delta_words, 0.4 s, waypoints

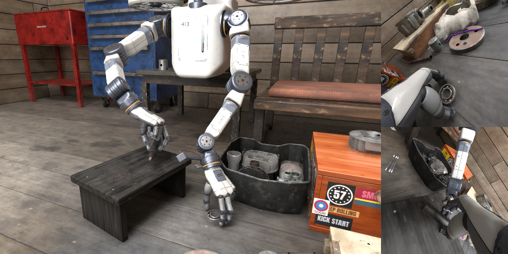R -117 295 773, 4 99 -16, 100 -5 -1, 20, tips 15 30 124, 24 65 125, 6 65 125, -10 42 57, -22 42 51. L 80 478 672, -7 100 -4, -53 0 85, 70, tips 15 -4 124, 24 -89 126, 6 -89 126, -10 -40 66, -22 -39 60. Camera 497, 0 28 96, 100 0 0

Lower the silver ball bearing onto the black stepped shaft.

R up 2 tipaway 0 close 15t502526490i498488496m499487494r500502499l500500500 L down 1 close 9t500494500i500503500m500505500r500500500l500500500
